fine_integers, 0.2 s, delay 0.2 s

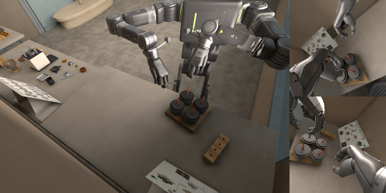R 431 -176 272, 0 0 -100, 70 71 0, 22, tips 15 28 125, 24 65 125, 6 66 125, -10 40 66, -21 39 60. L 341 -36 282, 0 0 -100, -97 26 0, 22, tips 15 -29 124, 24 -65 125, 6 -65 125, -10 -40 66, -21 -39 59. Base. Camera 967 -59 847, -58 -24 -78, -28 96 -9
43065,-17558,27158,-11967,-29031,67,2204,1517,2835,12451,2401,6510,12491,631,6569,12501,-977,3999,6588,-2098,3909,5968,34123,-3637,28198,19076,-24948,-15,2173,1475,-2859,12401,2360,-6535,12516,610,-6530,12532,-990,-4026,6595,-2133,-3943,5911,0,0,0

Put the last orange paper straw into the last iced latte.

done
